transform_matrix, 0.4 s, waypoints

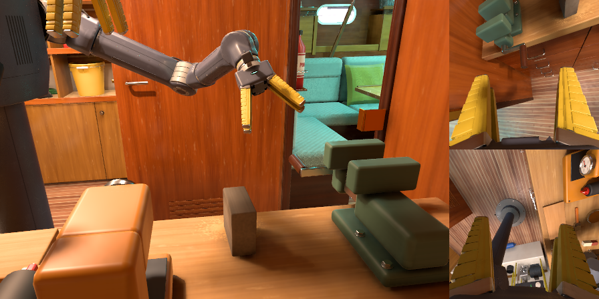R 507 -146 1236, 0 0 -100, 9 -100 0, 110. L 769 133 1034, 54 -52 -66, -83 -43 -34, 110. Camera 922 -625 1248, -33 88 -35, 94 34 -2
right matrix: 0.996 0.091 0.000 0.507 0.091 -0.996 0.001 -0.146 0.000 -0.001 -1.000 1.236; gripper: 0.110
left matrix: 0.108 -0.835 0.540 0.769 -0.738 -0.431 -0.519 0.133 0.666 -0.343 -0.663 1.034; gripper: 0.110

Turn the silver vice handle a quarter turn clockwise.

done
